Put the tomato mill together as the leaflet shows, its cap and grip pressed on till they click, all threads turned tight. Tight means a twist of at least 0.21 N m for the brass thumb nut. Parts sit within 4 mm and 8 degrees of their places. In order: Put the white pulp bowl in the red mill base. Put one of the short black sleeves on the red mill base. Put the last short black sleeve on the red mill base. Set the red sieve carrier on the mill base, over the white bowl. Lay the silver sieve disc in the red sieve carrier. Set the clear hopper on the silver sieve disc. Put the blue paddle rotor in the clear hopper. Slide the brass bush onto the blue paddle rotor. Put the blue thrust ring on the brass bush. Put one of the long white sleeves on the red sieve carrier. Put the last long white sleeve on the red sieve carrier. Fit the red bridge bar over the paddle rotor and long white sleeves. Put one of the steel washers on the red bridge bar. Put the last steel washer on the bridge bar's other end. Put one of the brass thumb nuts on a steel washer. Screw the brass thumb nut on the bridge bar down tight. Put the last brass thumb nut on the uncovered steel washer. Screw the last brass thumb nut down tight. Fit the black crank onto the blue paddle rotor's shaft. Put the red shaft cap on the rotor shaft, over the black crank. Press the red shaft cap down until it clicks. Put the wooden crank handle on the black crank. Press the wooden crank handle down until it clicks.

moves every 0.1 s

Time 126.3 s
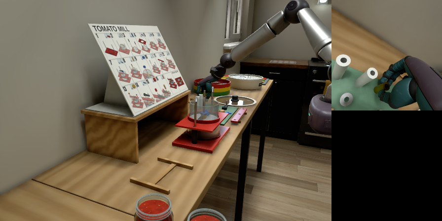C517 R551587590500600500420500560012t515532625i524559626m506560626r490540566l478539560e637480544

Rt500501500i500498500m500499500
Rt501507498i499498499m500498498r500500499l501500499
Rt501513496i499496498m500496497r500500497l501500497
Rt502516495i499494497m500493496
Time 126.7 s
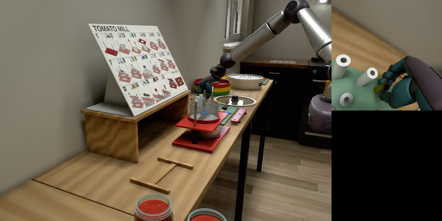C517 R551587590500600500420500560010t515533624i524558626m506559625r490540565l479539558e637480544

R501496498r500500497l501500497
R503482495i499492498m499493497r500500497l501500498e509492496
R505466489l500500498e517483490
R509454477501499500500r500500497l500500498e522472480
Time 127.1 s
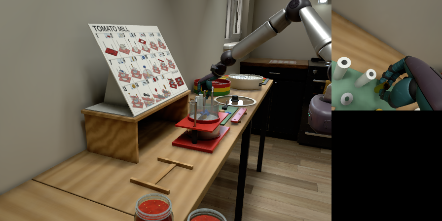C517 R551582589500600500420500560008t515535624i525558626m506558625r490540561l479539555e639478543

R512452463500498500500
R509457450500497500500i497492497r500501497l500501498
R503463442
R495469438500497499500
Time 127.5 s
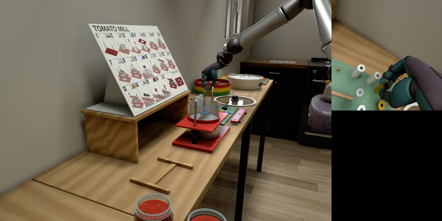C517 R554567575499600500419499558008t515534624i524558626m505557625r490541558l479540553e646466531

R489472436500497499500r500501498l500501498
R487473437500497500500
R486474437499497500500e499481466
R486474437499497500500r499501499e501484468
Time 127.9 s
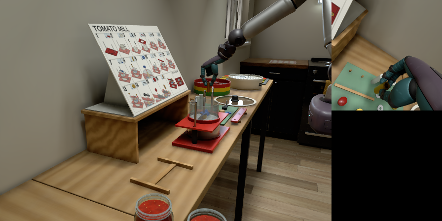C517 R550558553500600501417499555008t515534624i523558626m505557625r490542556l478541551e644457517

R486474437499497500500e501486470
R486474437500497500500e500487469
R485474437500497500500
R486475437500496500500
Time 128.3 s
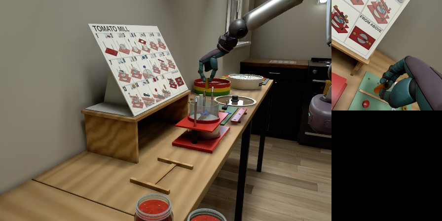C517 R545549531500600500415500552008t515534624i523558626m505557625r489542556l478541551e645452506

R486476436
R487476436500497500500i499491496m501495498r500501500
R488477436500497500500
R490479436500496500500
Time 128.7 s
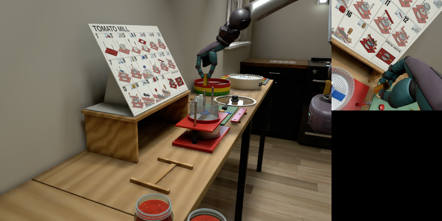C517 R539541509500600501413499549008t515534624i524557625m506557625r490543556l478541551e644449497

R491483438
R493492445499497500500e491501496
R494500456
R497503473
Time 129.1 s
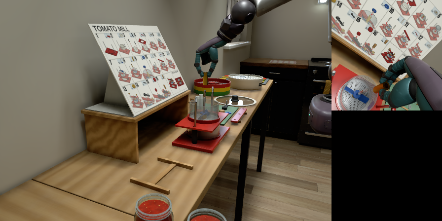C517 R536538490500600500411500546008t515534624i525557625m507558625r490543556l478541551e642449494

R499502488
R501500497
hold
hold
hold
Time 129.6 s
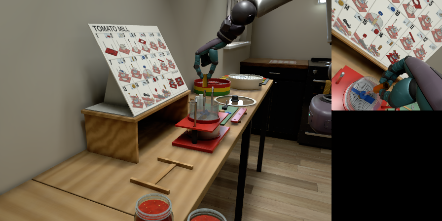C517 R536539487500600500411500546008t515534624i525557625m507558625r490543556l478541551e640449494

hold
R502499502
R503499502
hold
hold
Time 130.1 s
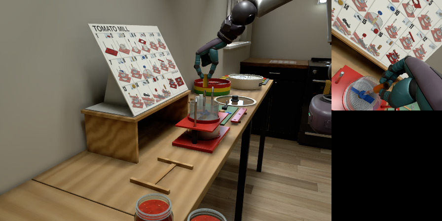C517 R536539487500600500411500546008t515534624i525557625m507558625r490543556l478541551e641449494

hold
hold
R501502500501500501500
R502504500503500502500
R502506499503500503500
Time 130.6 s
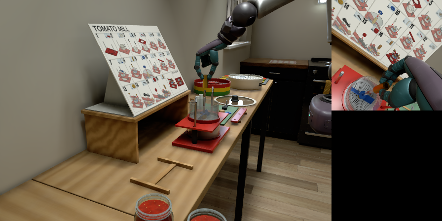C517 R536540487499600502411498546008t515534624i525557625m507558625r490543556l478541551e640449494

R502506500
R502506500
R502507500
R502507500
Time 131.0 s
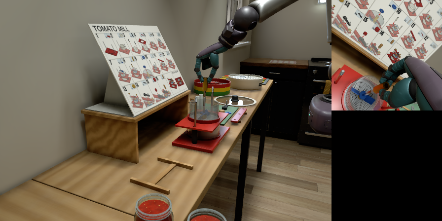C517 R536542487497600503411496546008t515534624i525557625m507558625r490543556l478541551e640449493

R501505500t503513496i497491497
hold
hold
R502499501
